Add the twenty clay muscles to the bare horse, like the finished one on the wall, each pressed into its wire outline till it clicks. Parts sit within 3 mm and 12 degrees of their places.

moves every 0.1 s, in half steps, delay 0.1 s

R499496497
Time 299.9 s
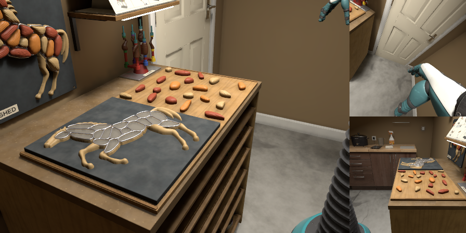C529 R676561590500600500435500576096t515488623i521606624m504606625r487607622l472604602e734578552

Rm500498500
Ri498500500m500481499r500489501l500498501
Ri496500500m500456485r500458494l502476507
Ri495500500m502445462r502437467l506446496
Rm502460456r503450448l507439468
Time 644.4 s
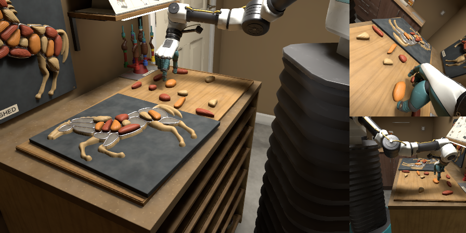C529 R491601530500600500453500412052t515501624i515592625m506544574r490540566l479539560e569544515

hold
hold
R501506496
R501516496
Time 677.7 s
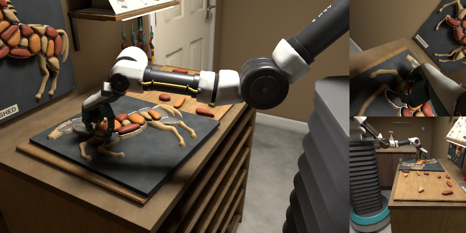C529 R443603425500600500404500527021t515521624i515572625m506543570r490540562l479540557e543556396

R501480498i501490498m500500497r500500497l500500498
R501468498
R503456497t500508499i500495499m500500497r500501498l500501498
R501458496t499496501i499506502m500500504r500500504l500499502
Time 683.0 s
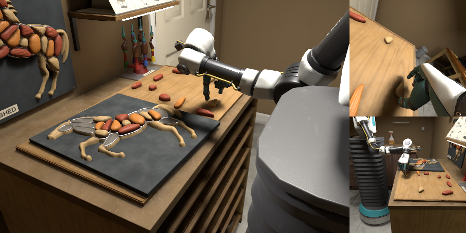C529 R530602483500600500573500569038t515511624i515583626m507544575r490540566l479539560e568566409

hold
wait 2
R499506497501500498500
R499516497
R499524497
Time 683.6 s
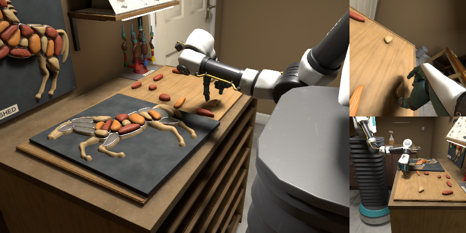C529 R530602484500600500573500569038t515511624i515583626m507544575r490540566l479539560e568565409

R501526498
R501522498
R501514496
R499504497
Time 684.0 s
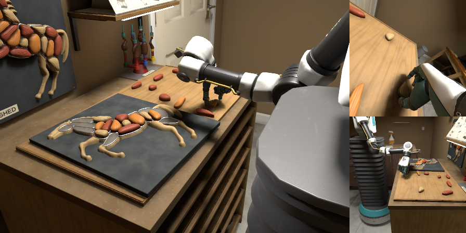C529 R530608484501600500573500569038t515511624i515583626m507544575r490540566l479539560e568566408

hold
hold
hold
Rt501506500i500495500
Ri500489500
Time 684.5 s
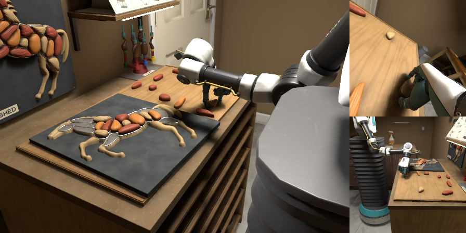C529 R530609483501600500573500569038t515511624i515583626m507544575r490540566l479539560e567566408

Rt500505500
Rt500504500
Rt499500500
Rt500505500i500494499m500500498r500500499l500500499
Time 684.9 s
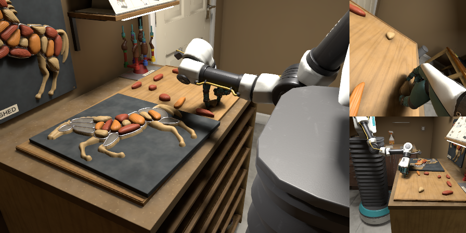C529 R530609483501600500573500569028t515516624i515574626m507544575r490540566l479539560e567566408

Rt501509499i501489498m500500497r500500497l500500497
Ri501490498m500500497
R501494498t501511498i501489498m500500497r500500497l501500497
R501484498m500500497r500500497l501501498
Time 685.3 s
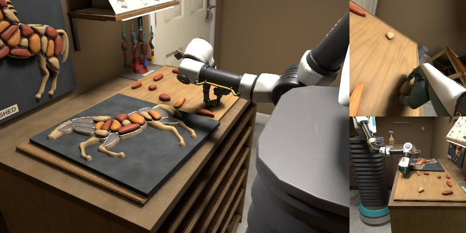C529 R530609484501600500573500569027t515516624i515572626m507544572r490540563l479539557e567566408

R501472496m500500497l501501498
R499462497m500500497r500500497l500500498
R499458497
R499462497m500500497r500501497l500500498
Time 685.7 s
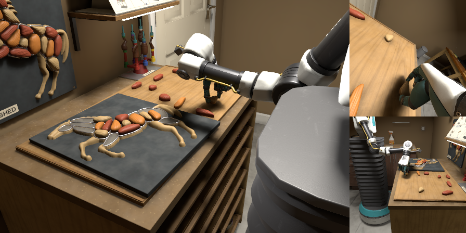C529 R530604483501600500573499569027t515516624i515572626m507544568r491540560l479540554e568566408

R501474496
R501486498t500510499m500500497l500501498
Rm500500497r499501499
hold
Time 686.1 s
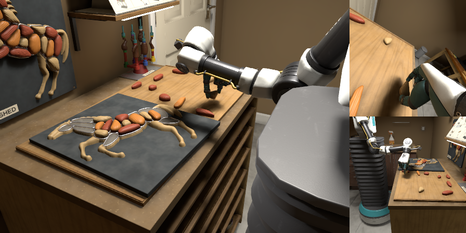C529 R530600483500600500573500569027t515516624i515572626m507544564r491541557l479541552e568565409

hold
R501490498500494500500t501511499i501490498m500501499r500501499l500501499
R503484499500486500500
R504486501500482500500
R504494501500480500500
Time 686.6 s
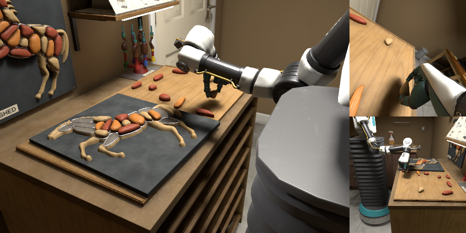C529 R530599484501600500570500571027t515516624i515572625m507545562r490542556l478542551e569565410

R502500501500484500500
R501504498500490500500
R501504498
hold
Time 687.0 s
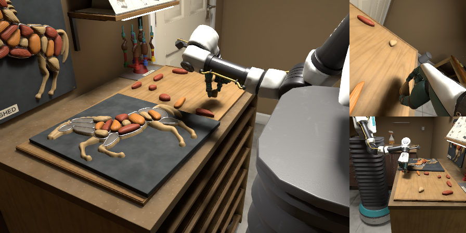C529 R531599484501600500562500578027t515516624i515572625m507545562r490542556l478542551e572566409

R501500498
hold
hold
hold
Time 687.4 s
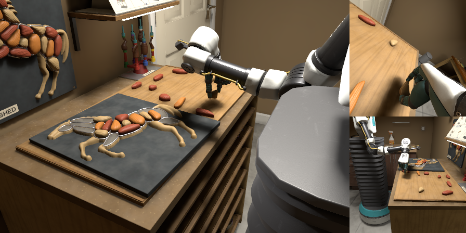C529 R531600484501600500562500578027t515516624i515572625m507545562r490542556l478542551e572566409

R499510497502498501500
R499522497502496501500
R500536496
R501536498500498500500
R501530498
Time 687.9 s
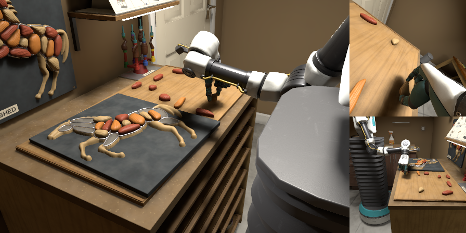C529 R530604484500600500561499579027t515516624i515572625m507545562r490542556l478542551e573567408

R501518498
hold
hold
R499498497
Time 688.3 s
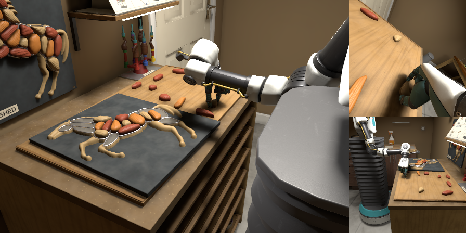C529 R531609484500600500560500580027t515516624i515572625m507545562r490542556l478542551e573567407

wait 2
Rt500505499i501495499
Rt500499500i500499500
Rt500498500i500502500
Rt500496500i500504500
Rt500494500i500509500m500499503r500499502l500499501
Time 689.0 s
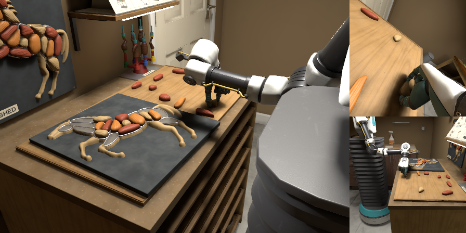C529 R530609484500600500560500580029t515515624i515573626m507545562r490542556l478542551e572567407

R501496498t500496500i500509500m500499506r500497503l501497503
Rt500501500i500507500r500499506l501498505
Ri500502500m500500506r500499504
R501490498i500499500m500500506r500500503l500500502
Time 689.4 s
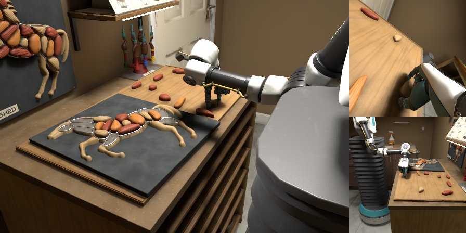C529 R530609484500600500560500580038t515511624i515582626m507544567r490540560l479539554e573567407

R501478498i500498500r500500502l500500502
R501464498m499500503r500500502
R501456498r500500502l500500502
R499458497m500500501r500500502l500500502
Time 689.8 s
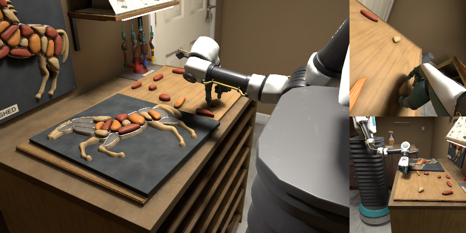C529 R531606484500600500560500580035t515513624i515581626m506544573r490540563l479539557e573567408

R499468497r500500502
R499480497
Rl501500501
hold
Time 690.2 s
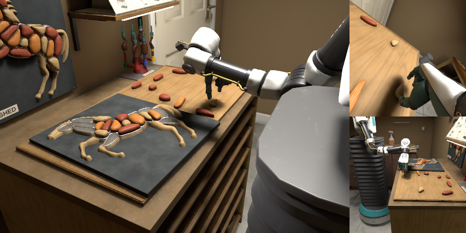C529 R530600484500600500560500580035t515513624i515581626m506544574r490540566l478539559e573566409

hold
R500496496500504500500t500498500i500502500
R500496496500510500500
R498498495500514500500
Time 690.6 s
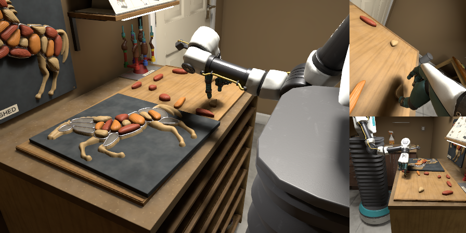C529 R530600484500600500562500579036t515512624i515582626m506544574r490540566l479539559e573566409

R498500495500516500500
R498502495500516500500
R498502495500516500500
R500504496500512500500
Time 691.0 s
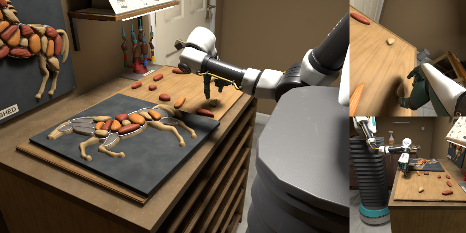C529 R530601484500600500569500572037t515511624i515583626m506544574r490540566l479539559e570566409

R500506496500508500500
hold
hold
hold
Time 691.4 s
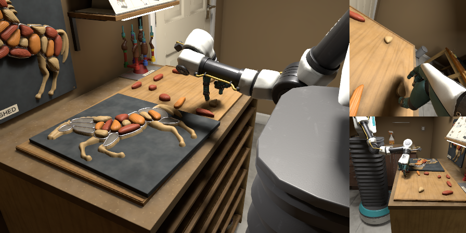C529 R530602483500600500573500569037t515511624i515583626m506544574r490540566l479539559e568565409

R501496498502492501500
R502498501502484501500
R502502501500480500500
R501508503500480500500
R502518501500486500500
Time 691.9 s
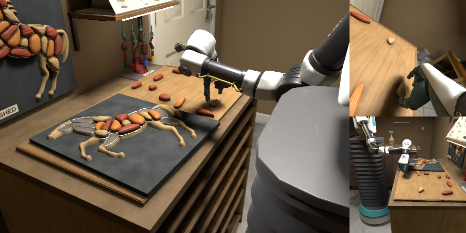C529 R530602484500600500567500574037t515511624i515583626m506544574r490540566l479539559e570566409

R500526500
R501526498
R499520497
R501510498
